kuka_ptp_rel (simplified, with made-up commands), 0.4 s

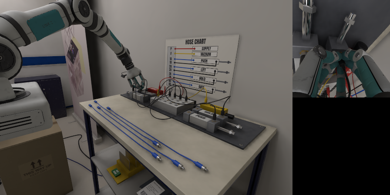R joints -30 56 65 -30 49 82, 743 288 67, 38 -22 -90, 75 -50 44, 8, tips 0 -11 142, 10 -2 145, 7 9 144, -8 10 143, -12 -2 145. Torso joints 720. Base. Camera 131 -552 324, 59 75 -30, 79 -62 -1

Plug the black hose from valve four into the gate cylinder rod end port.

PTP_REL {A1 0.01, A2 -0.87, A3 0.38, A4 0.21, A5 0.40, A6 -0.32}
GRIP(0.0)
SET_thumb({thumb_x 0.0, thumb_y -11.6, thumb_z 8.9})
SET_index({index_x 17.0, index_y -6.4, index_z 15.7})
SET_middle({middle_x 9.6, middle_y 13.6, middle_z 13.5})
SET_ring({ring_x -9.3, ring_y 12.8, ring_z 13.6})
SET_little({little_x -16.8, little_y -6.2, little_z 15.2})
